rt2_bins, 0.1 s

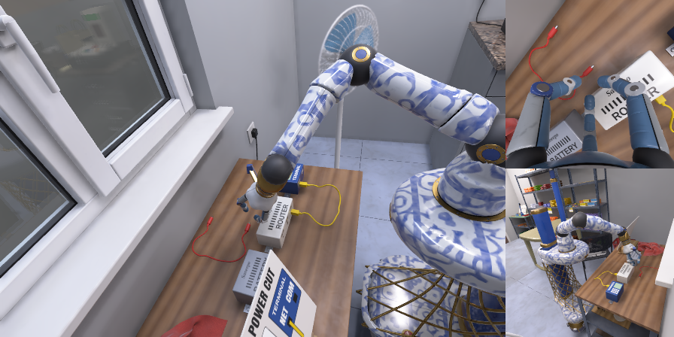R 619 102 115, 44 -14 -89, -87 -30 -39, 30, tips 0 -23 147, 20 11 146, -20 11 147. Base. Camera 331 585 771, 36 -67 -65, -93 -34 -16

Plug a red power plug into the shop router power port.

0 136 133 124 126 144 113 202 128 128 128 128 128 128 128 128 128 128 128 128
